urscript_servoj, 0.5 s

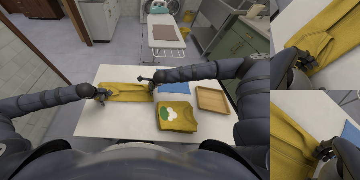R joints 88 36 -115 113 52 -66 93, 471 -114 34, -24 1 -97, 97 -5 -24, 50, tips 15 15 124, 21 79 125, 4 79 126, -13 80 122, -28 82 109. L joints 52 61 -79 131 40 -76 71, 390 204 37, -24 1 -97, -97 5 24, 50, tips 15 -14 124, 21 -79 125, 4 -80 125, -13 -80 122, -28 -82 110. Torso joints 694. Base. Head 0 57. Camera 120 0 591, 54 0 -84, 0 -100 0
servoj([1.5318, 0.6201, -2.0051, 1.9707, 0.9082, -1.1544, 1.6303]) # right
rq_move(123) # right
set_thumb([0.015, 0.015, 0.124]) # right
set_index([0.021, 0.079, 0.125]) # right
set_middle([0.004, 0.079, 0.126]) # right
set_ring([-0.013, 0.080, 0.122]) # right
set_little([-0.028, 0.082, 0.109]) # right
servoj([0.9143, 1.0680, -1.3864, 2.2921, 0.6929, -1.3293, 1.2319]) # left
rq_move(122) # left
set_thumb([0.015, -0.014, 0.124]) # left
set_index([0.021, -0.079, 0.125]) # left
set_middle([0.004, -0.080, 0.125]) # left
set_ring([-0.013, -0.080, 0.122]) # left
set_little([-0.028, -0.082, 0.110]) # left
set_torso([0.694])
set_base([0.000, 0.000, 0.0000])
set_head([0.0005, 0.9988])

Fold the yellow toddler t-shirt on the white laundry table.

servoj([1.5655, 0.6361, -1.9839, 2.0274, 0.9394, -1.1973, 1.6379]) # right
rq_move(122) # right
set_thumb([0.015, 0.014, 0.124]) # right
set_ring([-0.012, 0.080, 0.122]) # right
servoj([0.9594, 1.1014, -1.3865, 2.3526, 0.7384, -1.3608, 1.2442]) # left
set_thumb([0.015, -0.015, 0.124]) # left
set_middle([0.004, -0.079, 0.125]) # left
set_little([-0.028, -0.081, 0.110]) # left
set_head([-0.0017, 0.9988])
